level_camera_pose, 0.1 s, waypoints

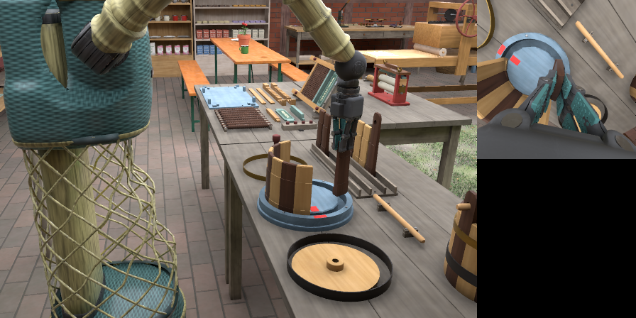R 312 440 1269, 0 100 1, 59 0 -80, 13. Base. Camera 666, 0 36 93, 100 -1 0
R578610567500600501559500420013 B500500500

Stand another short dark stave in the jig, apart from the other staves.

R575611556500600500581500441000
